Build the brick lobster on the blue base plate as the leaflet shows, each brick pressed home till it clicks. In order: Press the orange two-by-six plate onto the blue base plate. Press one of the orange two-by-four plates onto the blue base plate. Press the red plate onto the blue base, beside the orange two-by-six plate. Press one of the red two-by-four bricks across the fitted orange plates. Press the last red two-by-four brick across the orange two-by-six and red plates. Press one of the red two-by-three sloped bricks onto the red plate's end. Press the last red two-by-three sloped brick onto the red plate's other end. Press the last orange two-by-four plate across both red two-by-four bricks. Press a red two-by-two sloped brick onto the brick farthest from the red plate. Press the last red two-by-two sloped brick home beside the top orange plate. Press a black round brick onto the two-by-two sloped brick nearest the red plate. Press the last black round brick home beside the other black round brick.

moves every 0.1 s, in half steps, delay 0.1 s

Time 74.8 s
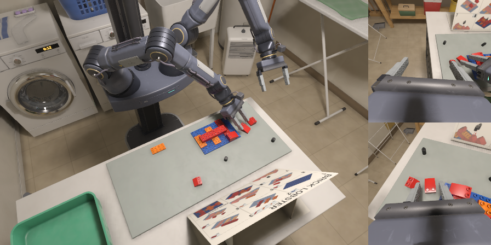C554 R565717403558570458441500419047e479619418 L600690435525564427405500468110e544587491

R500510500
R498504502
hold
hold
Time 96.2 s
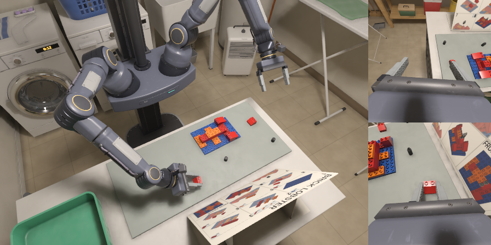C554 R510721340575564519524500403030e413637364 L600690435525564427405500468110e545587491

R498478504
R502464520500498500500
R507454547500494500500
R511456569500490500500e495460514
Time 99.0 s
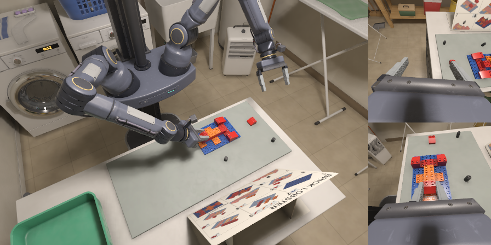C554 R519712388568564536547500412030e418625368 L600690435525564427405500468110e544587491

R498516502
hold
hold
R498506502
R498502502
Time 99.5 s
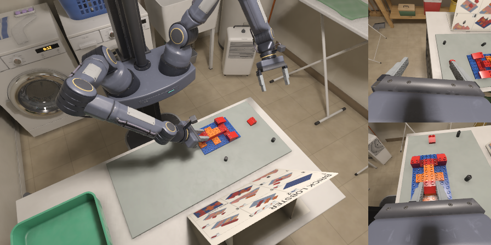C554 R519713388568564536547500412030e418625368 L600690435525564427405500468110e545587491

R498500502
hold
hold
R498500502500500500517 L494498497500494500460
L493500493500486500460
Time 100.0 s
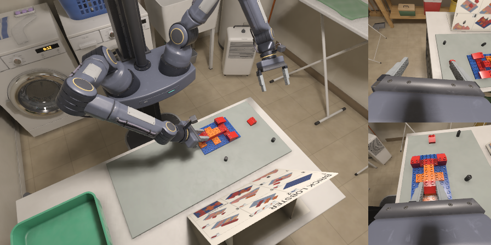C554 R519713388567564536547500412030e419625368 L600690435525564427405500468110e544587491

L487502489500476500460
L481504486500470500460
L478506484502466500460
L478508482502464500469e476490457
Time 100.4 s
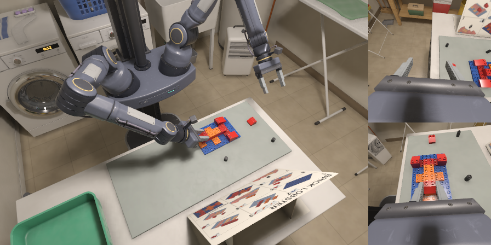C554 R519713388568564536547500412030e418625368 L598691433536564432412500453078e542586491

L478508484500462500500e472490439
R498496500 L478506484500462500500e465492426
R496484500 L481508488502466502500e457496413
R496472500 L483508488502470502500e437502389
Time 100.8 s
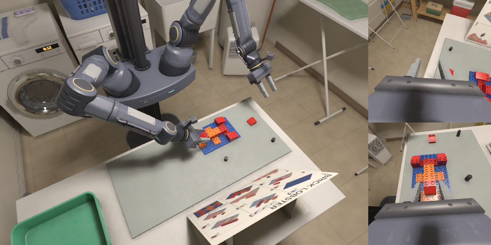C554 R519713388567564536547500412047e419625368 L594693429551565444426500433047e536584479

R485464492500506500500 L485506488500470500500e404516357
R454454477500518500500 L484504484500468498500e370540338
R425450462500528500500 L480502482500466498500e354560350
R410458455500534500500 L478502482500464500500e358570379
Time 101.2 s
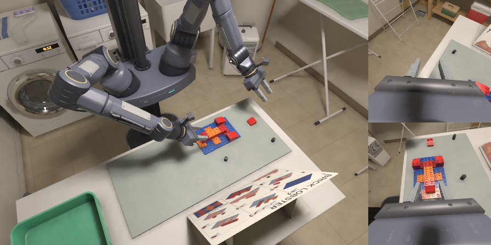C554 R516707387569565534544500410047e412618371 L591695427562567458444500417047e516587451

R406470452500536500500 L480504482500462500500e378570415
R403480448500538500500 L480508482500462500500e397564441
R403484448500538500500 L479512486500462500500e421554462
R403486450500538500500 L479512486500462500500
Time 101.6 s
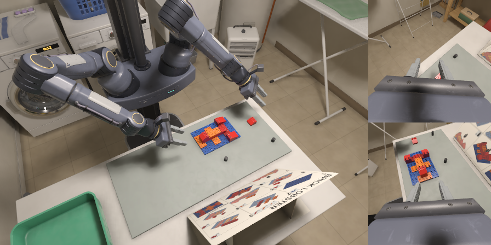C554 R494698375575565512515500401047e391609378 L586697422571567479471500404047e489601431

R405486450500538500500 L479514486500464502500
R405488450500538500500 L479514486500464502500
R405490450500538500500 L480516484500464502500
R403492450500538500500 L480518484500462502500
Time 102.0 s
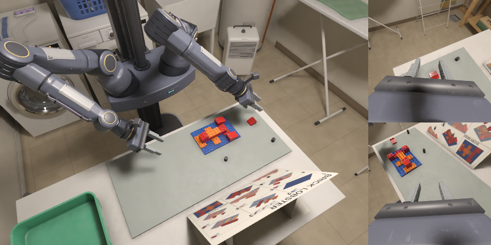C554 R472695363576565489486500401047e372606389 L581700418574567500499500400047e479609427

R403492448498538500500 L481522486500462502500
R403492448498538500500 L481526488500464502500
R405492450500538500500 L479530488500466502500
R401492450500540500500 L481540488500466500500
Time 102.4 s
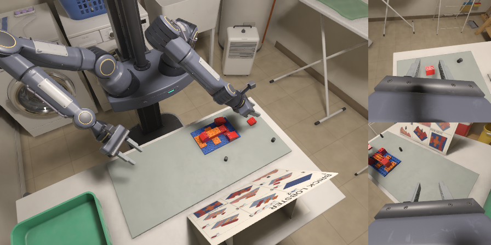C554 R451694351569564468458500409047e359605401 L576704414571568520527500404047e481612424

R403492450500538500500 L485542490500472500500
R403494450500538500500 L492536495500484502500e532518485
R410494455498536500500 L498524500e523508492
R427494462498530500500 L500510502e510502497
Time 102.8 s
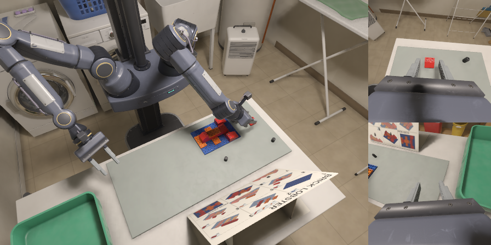C554 R429692340557564449433500425047e353604412 L573713411565568534546500411047e487618420

R450496475500520500500
R475498489500510500500
hold
hold
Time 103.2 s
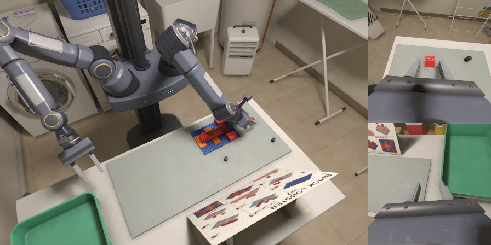C554 R417692333548564441422500437047e350604415 L573714411565568534546500411047e488618420

hold
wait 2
R506498505 L504500502
hold
L502500504
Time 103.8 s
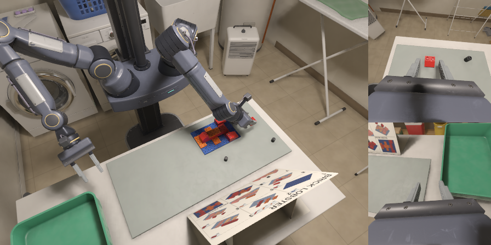C554 R417692334548564440422500437047e350604415 L573714411565568534546500411047e488618420

hold
hold
L511506507e516502498
L521516512e530502497
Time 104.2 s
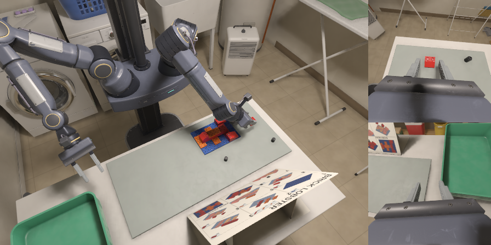C554 R417692334548564440422500437047e350604415 L573714412565568534546500411047e488618420

L521524512e535506496
L515526510e531510493
L507520507e522506496
L502512504e514504497
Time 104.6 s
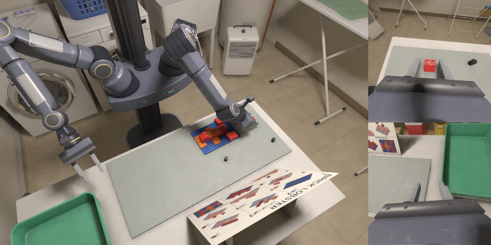C554 R418692334548564440422500437047e350604415 L577719413565568534546501411047e495619419

Le506502499
L500502502
hold
hold
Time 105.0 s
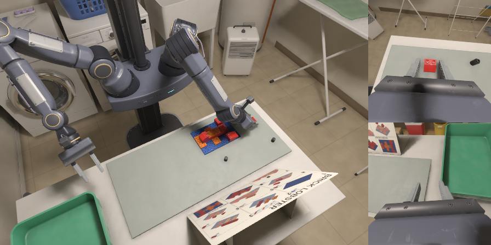C554 R417692334548564440422500437047e350604415 L577721414565568534546500411047e497620418

L502498502500498500460
L502498502500498500460
L500500502498500500460
hold
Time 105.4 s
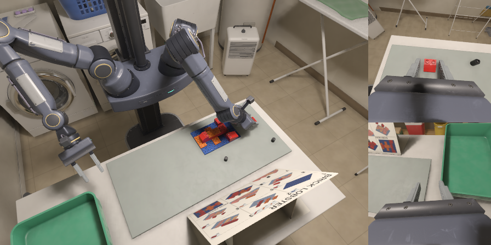C554 R417692334548564440422500437047e350604415 L577721414565568535547501412046e497620418

L500498502500500500468
hold
L502496502
L500484502500504500500e507482511
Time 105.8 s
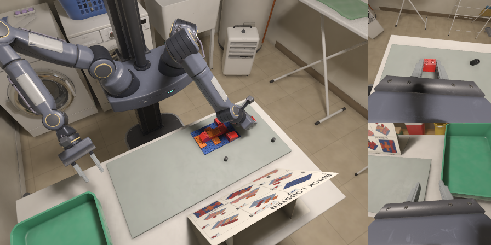C554 R417692334548564440422500437047e350604415 L577721414565568534547500412030e497620418

L498470502500508500500e508464519
L494466499500518500500e500458524
L490470495500530500500e485460525
L486478495500536500500e470470519
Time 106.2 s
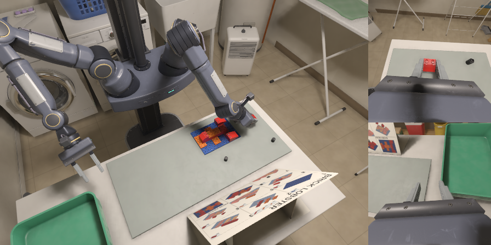C554 R417692334548564440422500437047e350604415 L577716413566568531542500409030e497613422

L484482494500536500500
L484486494500536500500
L486488495500536500500
L486490495500536500500
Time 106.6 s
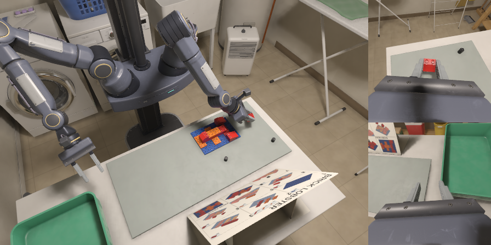C554 R417692334548564440422500437047e350604415 L573712411572568510513501401030e489609426

L486492495498536500500
L486492495498538500500
L484492496500538500500
L484492494500538500500e410602491
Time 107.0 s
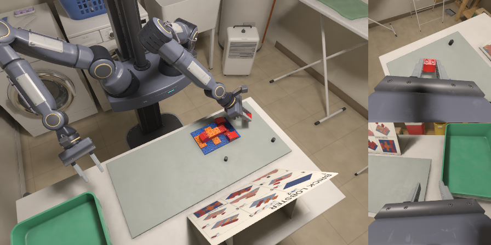C554 R417692334548564440422500437047e350604415 L570710410572568489486500401030e471617425

L485494492500536500500e436592495
L485494492500536500500
L484494494500538500500
L484494494498538502500e499538490
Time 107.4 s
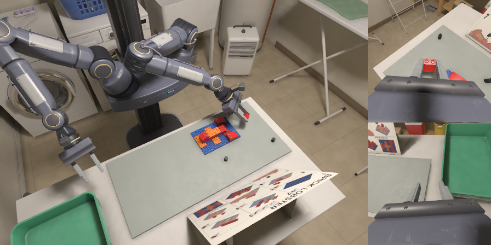C554 R417692334548564440422500437047e351604415 L567709408568568473462501408030e456637424

L484496494498538502500
L484498494500536500500
L484496494500538500500
L484496494500536500500
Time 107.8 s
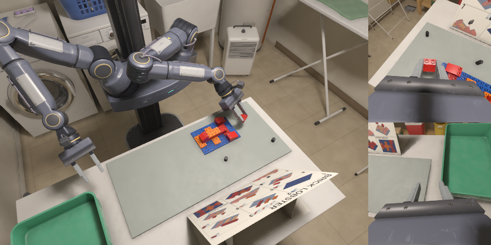C554 R417692334548564440422500437047e350604415 L563707406556568452435501424030e457645421

L483498494500538500500e532516483
L483498494500538502500e538512482
L484496496500538502500e546510481
L484496496498536502500e542508480
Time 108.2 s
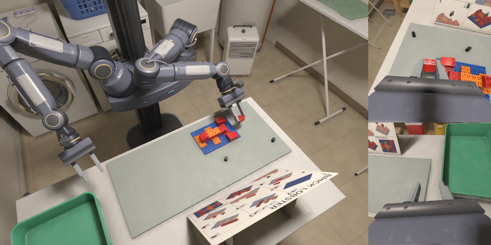C554 R417692334548564440422500437047e351604415 L559707405540568439416501446030e464648417

L484498496498536500500e542504482
L482500496500536500500e546506487
L482500496500538502500
L484498496500538500500e551482489
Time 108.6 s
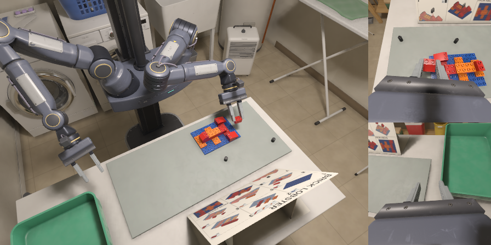C554 R417692334548564440422500437047e350604415 L555706403522568430404501471030e473650414

L484498496500536500500e549470493
L482498496500536502500e547464495
L482500498500536500500e552454501
L484500498500538500500e552446503
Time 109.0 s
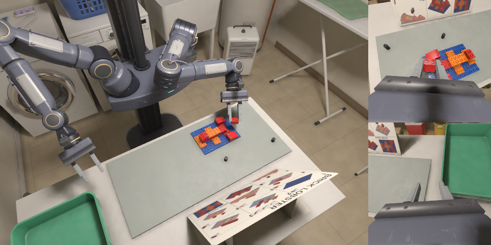C554 R417692334548564440422500437047e350604415 L551706402501568427400500499030e484644412

L484500498500538500500e552448507
L484498498500536500500e547450511
L482500496502536500500e541456512
L484500496502536500500e543458514
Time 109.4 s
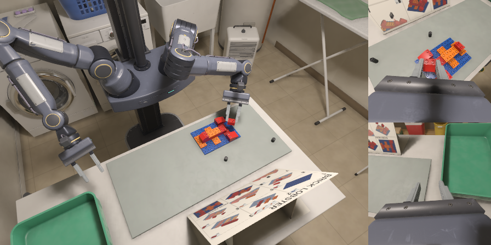C554 R417692334548564440422500437047e350604415 L547706401481568429404501527030e495633414

L484500498500536500500e539470512
L484500498500536500500e533476511
L484502498500536502500e529482509
L484502498500538502500e533480511
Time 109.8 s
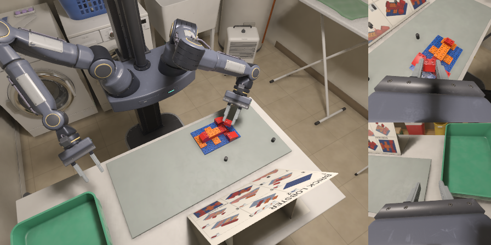C554 R417692334548564440422500437047e350604415 L544707400462568438415501553030e503626416

L484504498500536500500e525486509
L484504498500536500500e519494506
L482506498500536500500e521494506
L486506499500534500500e518498504
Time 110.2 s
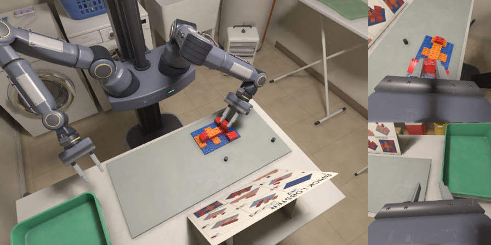C554 R417692334548564440422500437047e350604415 L540708399446568451433500575030e509623418

L488508499500532500500e508510497
L490512501500522500500
L494510501498510500500
L498504502498504500500
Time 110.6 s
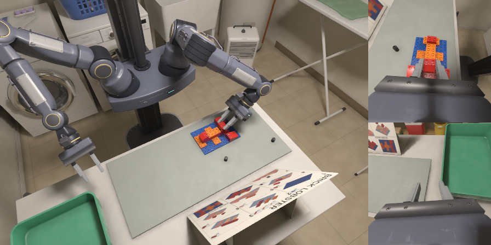C554 R417692334548564440422500437047e350604415 L537709398437568464451500587030e511624418

hold
hold
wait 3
L500502504
L502506504502500500500
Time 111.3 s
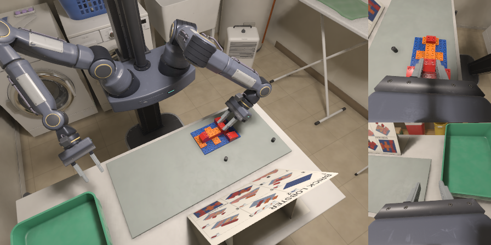C554 R417692334548564440422500437047e350604415 L537710398436568465453501588030e511625418

L502508502
L500506502
L500508502
L502510502
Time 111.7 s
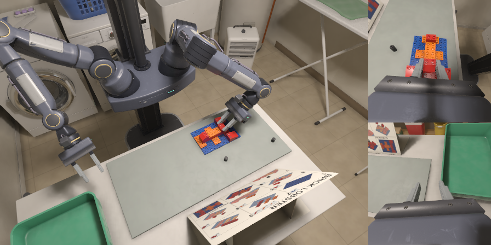C554 R417692334548564440422500437047e350604415 L537712398436568466453500588030e512626417

L502514502
R502498502 L500516502
hold
hold
L500508502
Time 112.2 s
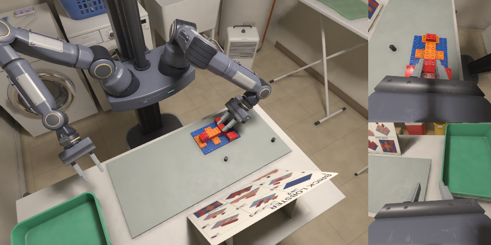C554 R417692334548564440422500437047e350604415 L537713398435568466453500589030e513626417

L500502502
hold
L500500502
hold
hold
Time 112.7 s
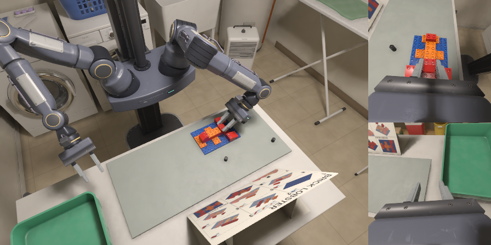C554 R418692334548564440422500437047e351604415 L537713398435568466453500589030e512626417

L502500504500500498517
hold
hold
hold
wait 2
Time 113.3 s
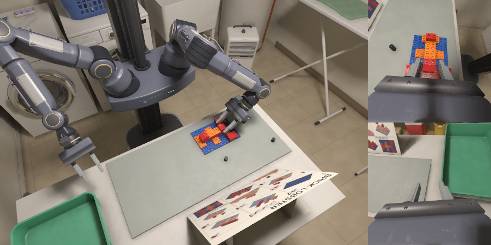C554 R417692334548564440422500437047e350604415 L537713398436569466453500588047e512626417

L500492502
L500478502e492492501
L500464496500496500500e487484505
L502458484500490500500e485474509
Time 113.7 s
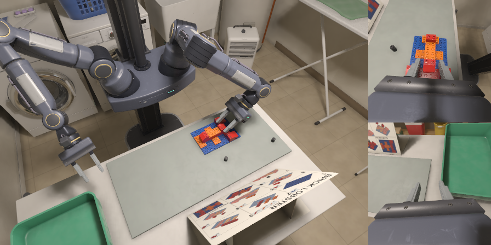C554 R418692334548564440422500437047e350604415 L537712398436569466453500588047e511625418

L505466466500482500500e483480506
L507486448500474498500
L508504439502468498500
L509508435502466498500
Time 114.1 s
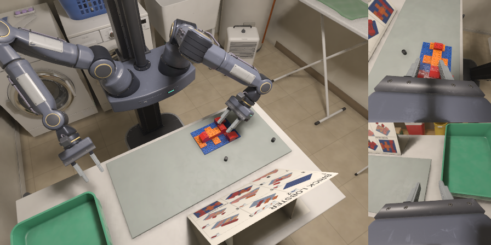C554 R417692334548564440422500437047e350604415 L538705391441570458442500582047e507621419

L511512435502466498500e477510494
L511514435500466498500e475514491
L508522439500468498500e479518490
L509530447502472498500e483520490
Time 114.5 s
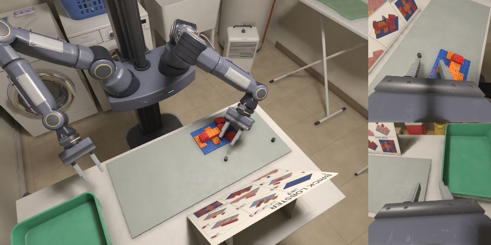C554 R417692334548564440422500437047e350604415 L540707376455571446423500564047e502622418

L508530461502478498500e489522491
L504524480500488498500
L501514494
L502506502
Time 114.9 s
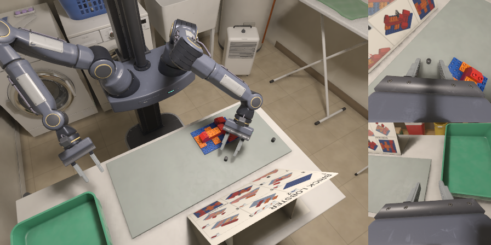C554 R417692334548564440422500437047e350604415 L541714366464572441414499551047e500626416

hold
hold
L500498502
L496502496500500500484
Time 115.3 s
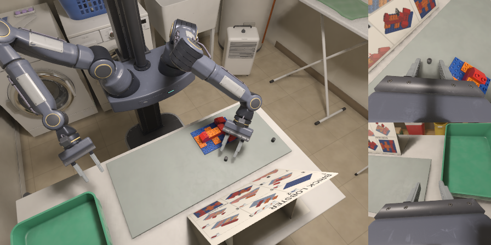C554 R417692334548564440422500437047e350604415 L541715366465572441414500551047e500627416

L491510487
L489520485
L493524489
L497522494
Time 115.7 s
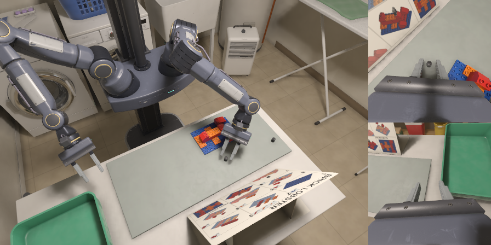C554 R417692334548564440422500437047e350604415 L539717364465572441414500551031e500628415

L498516500
L502508502e498512496
hold
hold
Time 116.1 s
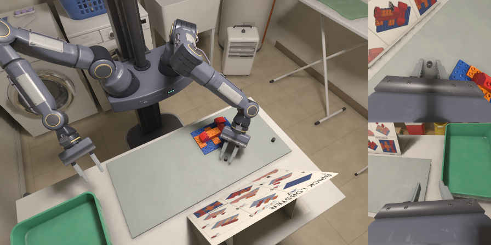C554 R417692334548564440422500437047e350604415 L539721363465572441414500551031e500631414

hold
L500498502498500502469
hold
L500500502500500500500
hold
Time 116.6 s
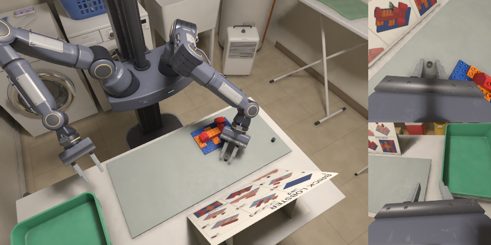C554 R417692334548564440422500437047e350604415 L539721363464572440414500551021e500631414

hold
hold
L502492504
L501478506500498500500
L500460522500490500500
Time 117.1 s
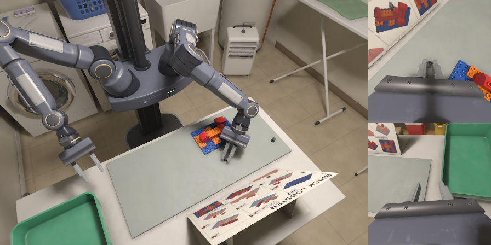C554 R417692334548564440422500437047e350604415 L539721363465572440414500551014e500631414

L499448548500480500500e466450519
L497446568500472500500e457442526
L496454574500468500500e457444530
L498462578502466500500e459448532
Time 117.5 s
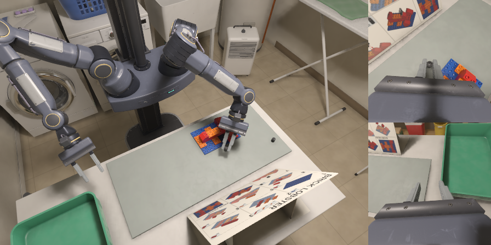C554 R417692334548564440422500437047e350604415 L539711371473572436408500538014e493620418

L498466582502466500500e461452532
L498476576500468500500e465464529
L499490570500470500500e470478521
L499504552500478500500
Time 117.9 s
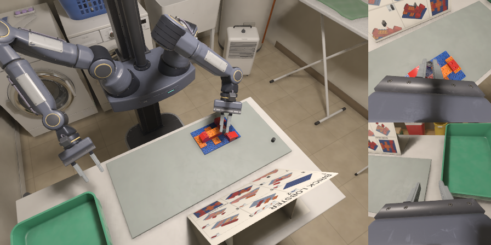C554 R417692334548564440422500437047e350604415 L538704388490572431401500514014e485610425

L501514526
L501516508
hold
hold
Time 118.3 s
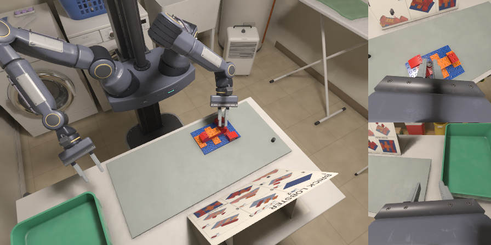C554 R417692334548564440422500437047e351604415 L538706395497572431400500504014e483610426

hold
hold
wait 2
L500502502500498500500
L500506502
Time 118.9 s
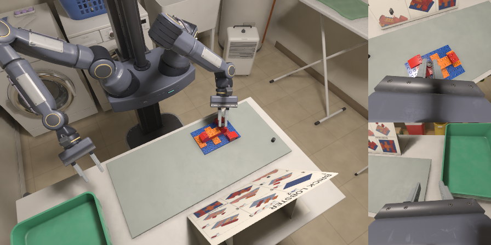C554 R417692334548564440422500437047e350604415 L538706395497572431400500504014e483610425

L500508502
L502506502
L502506502
L502508502502500500500
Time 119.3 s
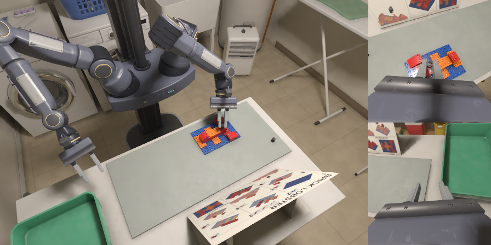C554 R417692334548564440422500437047e350604415 L538707395498572431400500503014e483611425

L502510502
L502510504
hold
hold
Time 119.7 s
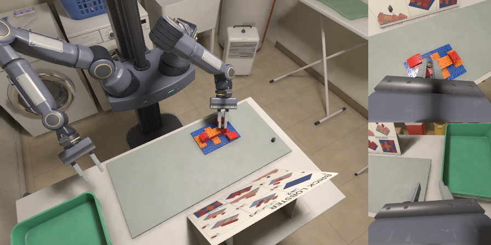C554 R417692334548564440422500437047e350604415 L538708395497572431400500504014e484612424

L502504504
L502502504
L500500504
hold
hold
